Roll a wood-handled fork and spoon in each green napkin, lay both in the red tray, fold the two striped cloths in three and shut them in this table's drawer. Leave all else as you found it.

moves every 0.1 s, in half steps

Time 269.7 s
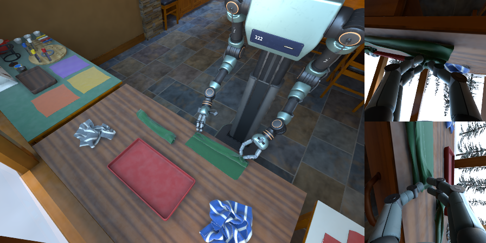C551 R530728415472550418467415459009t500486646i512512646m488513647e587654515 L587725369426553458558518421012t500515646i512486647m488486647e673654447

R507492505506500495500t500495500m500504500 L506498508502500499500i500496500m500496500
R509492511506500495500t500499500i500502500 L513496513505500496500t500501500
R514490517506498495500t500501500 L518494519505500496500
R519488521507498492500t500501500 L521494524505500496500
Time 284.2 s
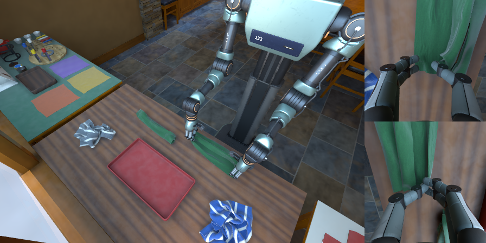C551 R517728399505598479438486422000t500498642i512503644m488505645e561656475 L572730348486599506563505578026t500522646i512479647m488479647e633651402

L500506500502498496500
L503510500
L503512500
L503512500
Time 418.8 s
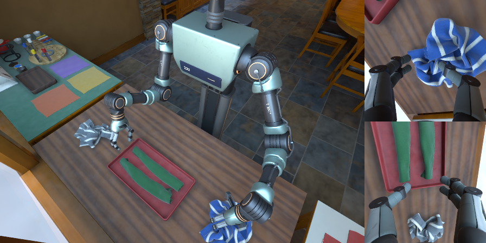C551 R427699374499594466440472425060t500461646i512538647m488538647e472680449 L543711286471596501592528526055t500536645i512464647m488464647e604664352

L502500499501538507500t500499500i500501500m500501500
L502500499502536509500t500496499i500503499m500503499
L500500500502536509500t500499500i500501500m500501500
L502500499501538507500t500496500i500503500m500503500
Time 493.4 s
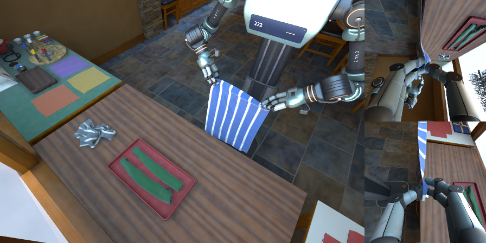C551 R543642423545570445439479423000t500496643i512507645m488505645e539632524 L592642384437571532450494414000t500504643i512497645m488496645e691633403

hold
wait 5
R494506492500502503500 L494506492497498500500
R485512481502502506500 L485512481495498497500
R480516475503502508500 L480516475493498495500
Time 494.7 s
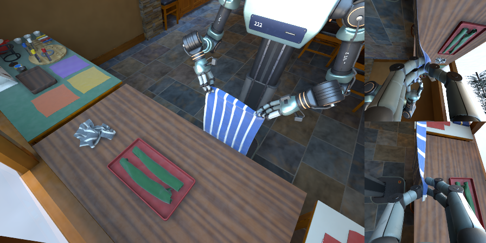C551 R537648415539575446439477424000t500496643i512507645m488505645e547639510 L586648376439575526451490413000t500504643i512498645m488496645e676639408

R483516478502502509500 L481516476493498495500
R481514476502502506500 L481516476495498497500
R480516475502502506500 L480516475495496497500
R480514475 L481516476
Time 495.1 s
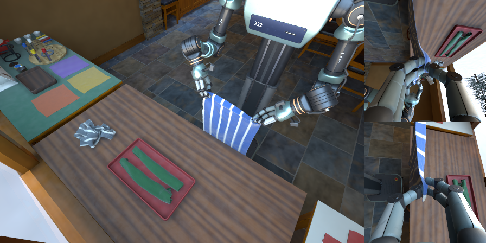C551 R533652409535577447440475424000t500496643i512507645m488505645e550641502 L581652371441577522452489413000t500504643i512498645m488496645e667641409

R480514478501500504500 L483514478498498497500
R481514479502502506500 L483514478495498497500
R483516478502502506500 L481514476495496497500
R483516478501502504500 L483514475495496497500
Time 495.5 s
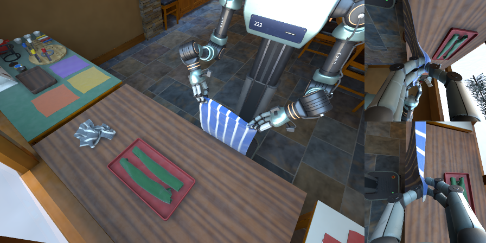C551 R529655404532579448440474424000t500496643i512507645m488505645e551642495 L577655366442579519453487412000t500503643i512498645m488496645e660642408

R483514478501502504500 L484514477
R480516478502502506500 L481516476496498498500
R480516478502500506500 L483516478496496495500
R481516476502502506500 L481516476496496495500
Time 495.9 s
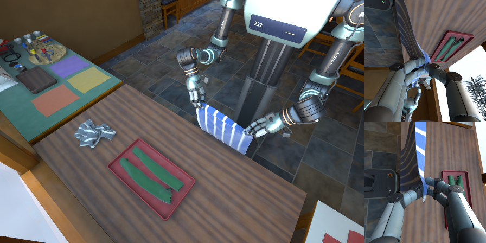C551 R525659399529581449440473424000t500496643i512507645m488505645e552642489 L573659360443581517455487412000t500503643i512497645m488496645e654642407

R480516478 L481518476495496497500
R480518478501502504500 L481518476
R480518478499500506500 L483518475496498498500
R481520476499502506500 L483520475498496497500
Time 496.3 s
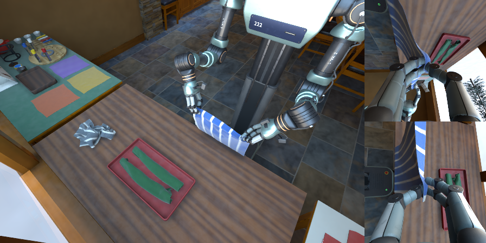C551 R520663394526582449440472425000t500496643i512507645m488505645e551641484 L569663355445582514456485411000t500503643i512497645m488496645e649641406

R480520475501502504500 L482520474496496498500
R479520476501502504500 L480522475496496498500
R479522476501502504500 L480522475
R480522478501502504500 L483522475496496498500
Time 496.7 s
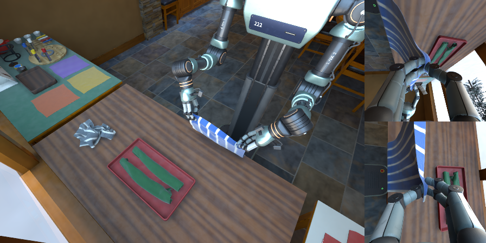C551 R516668388523583449440471425000t500496643i512507645m488505645e550641479 L564668350445583512458484411000t500503643i512497645m488496645e645640404

R480522478499502506500 L483522475496496498500
R479522476501500507500 L482524474496496498500
R480522478 L483522475496498498500
R486512486500502503500 L490512485498498497500
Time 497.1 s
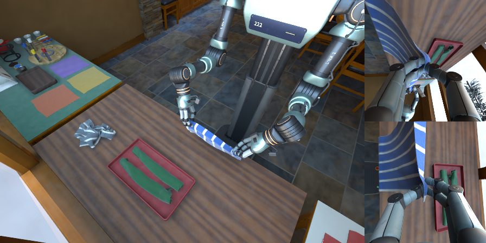C551 R512673383521584450441470425000t500496643i512507645m488505645e549639474 L560673344446584509459483411000t500503643i512497645m488496645e641639401

L498504494
R500498503
hold
R501498504
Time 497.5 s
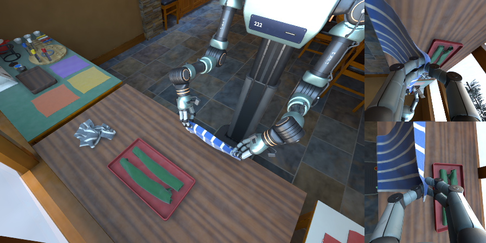C551 R512673383520584449441469426000t500496643i512507645m488505645e549639474 L560673344447584508459483410000t500503643i512497645m488496645e640639401

hold
hold
hold
hold
hold
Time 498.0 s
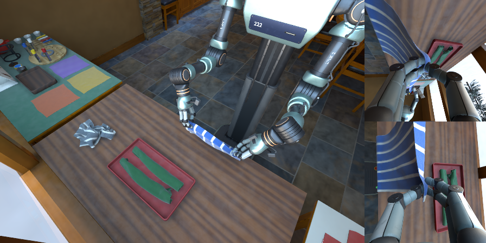C551 R512674383520584449441469426000t500496643i512507645m488505645e549639474 L560674344447584508459483410000t500503643i512497645m488496645e640639401

R493496495500500503500 L497496492498498501500
R487498487498500504500 L490498485497498502500
R482498481 L485498478497496502500
R482500481498500504500 L485500478
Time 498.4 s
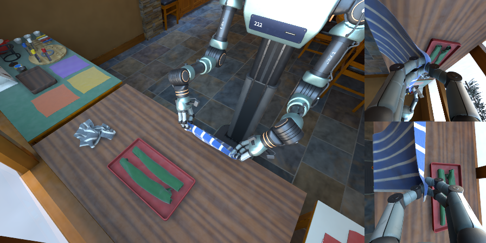C551 R510674380519584449441468426000t500496643i512507645m488505645e547638472 L558674341446584507461481410000t500503643i512497645m488496645e638638399

R481498482497502505500 L485498478497496500500
R484498482 L485498478496496501500
R482498484498502504500 L487496480
R482496484497500505500 L487496480497498502500
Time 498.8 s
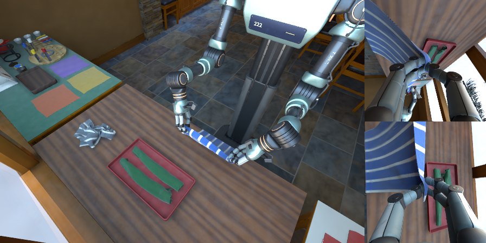C551 R506674376516583447442465427000t500496643i512507645m488505645e545637469 L554674337445583504462480410000t500503643i512497645m488496645e636637396

R482498481497500505500 L485498478497496502500
R482498481 L485500478496496501500
R482498481498502504500 L487498480496496501500
R482498484497502505500 L487498480
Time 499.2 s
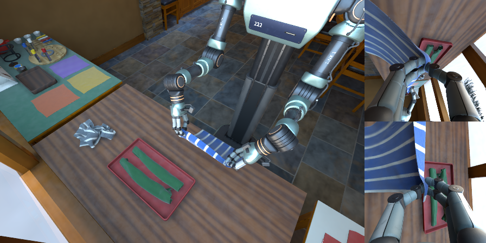C551 R502674371514583446442462427000t500496643i512507645m488505645e543635465 L551674332444583501464477409000t500503643i512497645m488496645e633635394

R482498484 L487496480497496502500
R483498485497500502500 L487498480
R489496489497500502500 L493498488
hold
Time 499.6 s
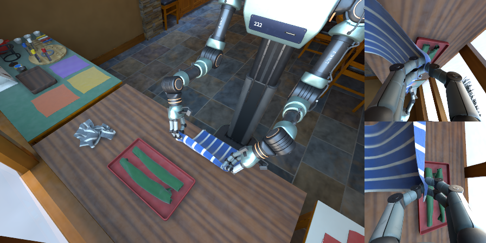C551 R499674367512582444443460428000t500496643i512507645m488505645e541634463 L548674329443582500466476409000t500503643i512497645m488496645e631633391

hold
hold
hold
R499498506
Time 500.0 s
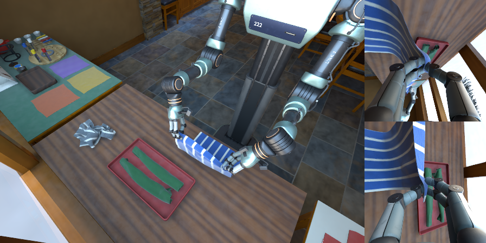C551 R499674367512582444443459428000t500496643i512507645m488505645e541634463 L548674329443582499466476409000t500503643i512497645m488496645e631633391

hold
hold
hold
L503496500
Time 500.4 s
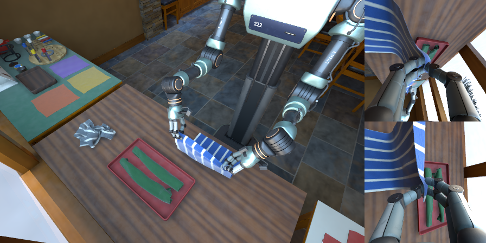C551 R499674367512582444443459428000t500496643i512507645m488505645e541634463 L548674329443582499466476409000t500503643i512497645m488496645e631633391

hold
hold
hold
hold
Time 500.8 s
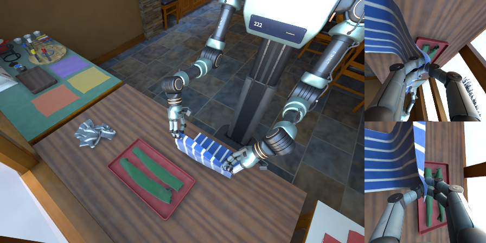C551 R499674367512582444443459428000t500496643i512507645m488505645e541634463 L548674329443582499466476409000t500503643i512497645m488496645e631633391

hold
hold
hold
hold
